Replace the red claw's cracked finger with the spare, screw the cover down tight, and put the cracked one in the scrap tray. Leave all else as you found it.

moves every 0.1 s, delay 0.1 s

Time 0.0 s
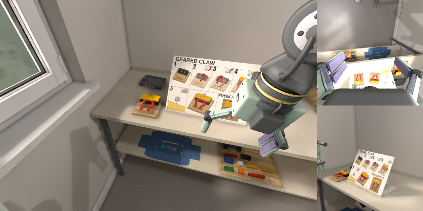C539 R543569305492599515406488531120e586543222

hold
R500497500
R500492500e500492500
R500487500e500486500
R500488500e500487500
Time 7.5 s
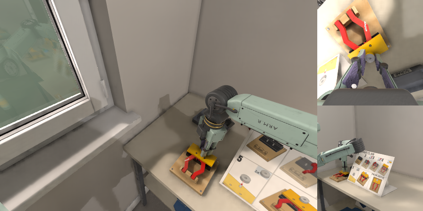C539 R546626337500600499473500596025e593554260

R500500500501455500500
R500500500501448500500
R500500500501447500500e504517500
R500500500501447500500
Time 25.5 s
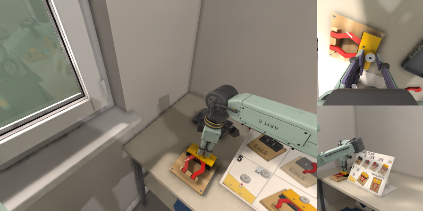C539 R546625336500600500544500590030e592553260

R499500500500512500500
hold
hold
R500500500500476500500
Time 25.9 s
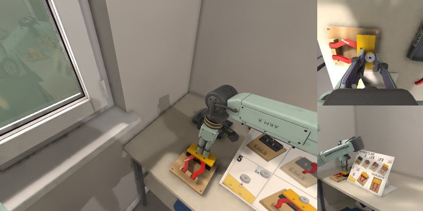C539 R546625336501600500561500579025e592550260

R500499500500453501500
R499499500499446501500e506519501
R499499500499446500500
R499499499499446500500
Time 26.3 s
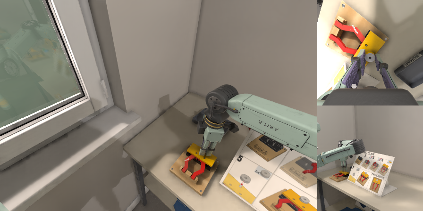C539 R546625336500600500499500600025e593555260

R499499499499446500500
R499499499499446500500
R499499498499445500500
R500499498499446500500e503515501
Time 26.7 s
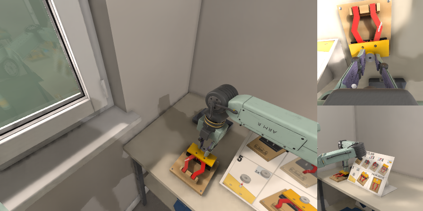C539 R546625337500600500426500567025e595561260

R500499498499445500500
R500499498499445499500
R500499498499445499500
R501499498499445499500
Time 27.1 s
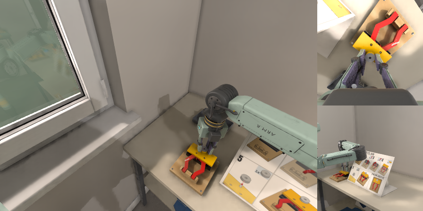C539 R546625337500600500401500490025e596567261

R501499498499446499500
R501499498499446499500e501513503
R502499498499445499500
R502499498499445499500
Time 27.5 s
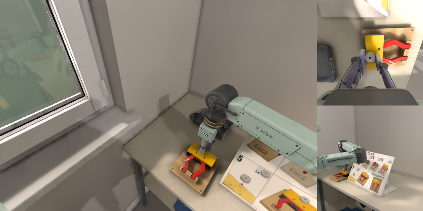C539 R546625337500600500440500420025e596572262

R502499499499446499500
R502499499500445499500
R502499499500445499500
R503499500500445499500e499491499
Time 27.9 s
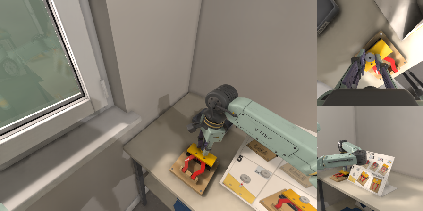C539 R545625336500600500530500405025e597577263

R502499500500446499500
R502499500500446499500
R502499500500444499500
R502499501500445499500
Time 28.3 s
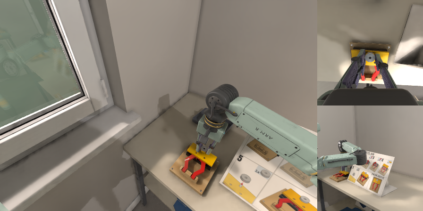C539 R546624336500600500586500448025e597575262

R502499501500446499500
R501499501500445499500
R501499501500450499510
R501499501500469500500
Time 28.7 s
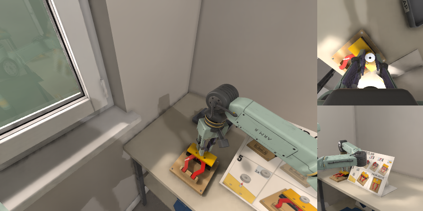C539 R546624336500600500596500529025e597578263

R500499501500494500500
R500500500500521499500
R500500500500544499500
R500500500501553500500
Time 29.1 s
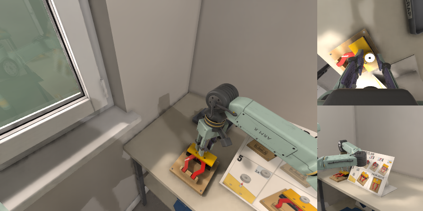C539 R546624336500600500598500522035e596578263

R500500500501554500500
R500500499500555500500
R500500500500554500500
R500500500500554500500
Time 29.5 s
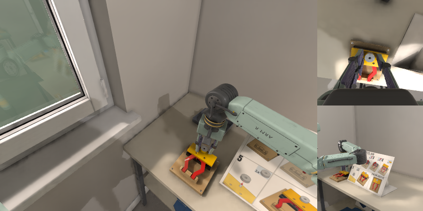C539 R546624336501600500576499435035e596573262

R500500500501555500500e500493498
R500500500501555500500
R500500500500553501500
R500500500500554501500
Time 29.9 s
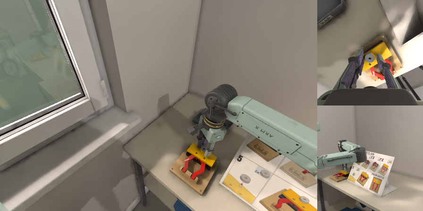C539 R546625336501600500502500400035e596570262

R500500500500553500500
R500500500501555500500
R500499500501555500500
R500500500500555500500
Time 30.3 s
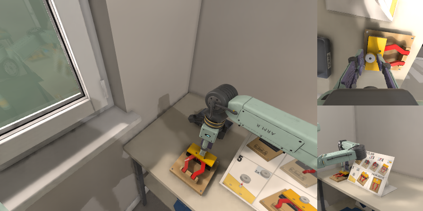C539 R546624336501600500428500430035e595564261

R500500500500554500500e498491500
R499500500500554500500
R500500500500555500500
R500500500500555500500
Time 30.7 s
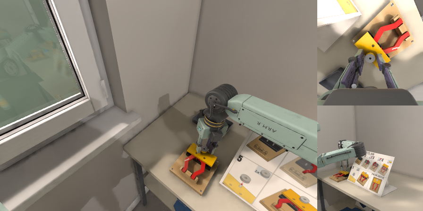C539 R546625336500600499400500496035e595561261

R500499501501554500500
R500499500501555500500
R500500500500554500500
R500500500500554500500e499497500
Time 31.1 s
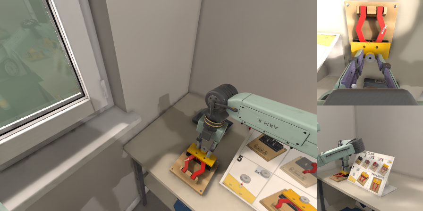C539 R546624337500600499437501578035e592552260

R500500500500555500500e501504500
R500500500500554500500
R500500500500554500496e498493499
R500500500501554500500e501503500
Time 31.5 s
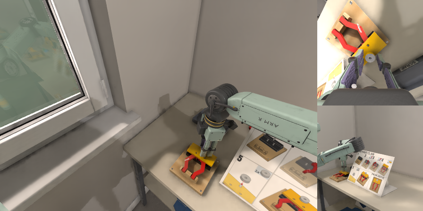C539 R546624337500600499516501599035e592551260

R500500500501550500465
R500500500500530500500e499497500
R500500500500511500500
hold
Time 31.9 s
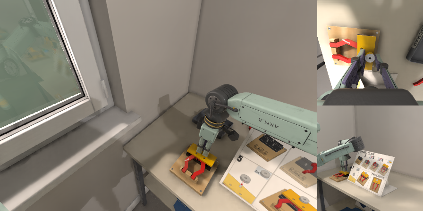C539 R546625337500600500560500580025e592551260

hold
R500500500500478500500
R500500500500455500500
R500500500500448500500
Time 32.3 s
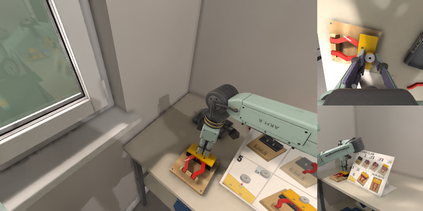C539 R546624337500600500531500595025e593554260

R500500500500446500500
R500499500500447500500e504517502
R500499500500446500500
R500499500500448500500
